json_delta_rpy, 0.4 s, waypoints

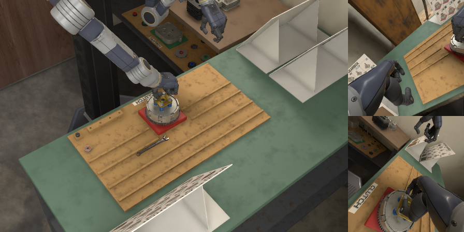R 427 -11 107, 0 3 -100, 0 100 3, 6, tips 17 32 106, 18 62 108, 6 44 74, -10 40 66, -21 40 59. L 362 258 203, 0 0 -100, -100 0 0, 24, tips 16 -20 106, 16 -74 108, 6 -44 74, -10 -40 66, -22 -39 59. Base. Camera 1306 -699 1303, -49 42 -76, 61 79 3

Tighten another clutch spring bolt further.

{"right": {"position": {"x": -0.1, "y": 0.3, "z": -1.6}, "rotation": {"roll": 0.0, "pitch": 0.0, "yaw": -0.1}, "grip": 0.01, "thumb": {"thumb_x": 0.0, "thumb_y": 4.5, "thumb_z": 0.0}, "index": {"index_x": 0.0, "index_y": -4.5, "index_z": 0.0}, "middle": {"middle_x": -0.1, "middle_y": 0.1, "middle_z": 0.2}, "ring": {"ring_x": -0.1, "ring_y": -0.1, "ring_z": -0.6}, "little": {"little_x": 0.0, "little_y": -1.0, "little_z": 1.0}}, "left": {"position": {"x": 0.3, "y": 0.4, "z": -0.3}, "thumb": {"thumb_x": 0.0, "thumb_y": 0.1, "thumb_z": 0.0}, "index": {"index_x": -0.4, "index_y": 0.0, "index_z": 0.3}, "middle": {"middle_x": 0.0, "middle_y": 0.0, "middle_z": 0.1}, "ring": {"ring_x": 0.0, "ring_y": -0.1, "ring_z": 0.1}, "little": {"little_x": 0.2, "little_y": 0.0, "little_z": 0.1}}, "base": {"forward": 0.2, "left": 0.1, "turn_left": 0.0}}
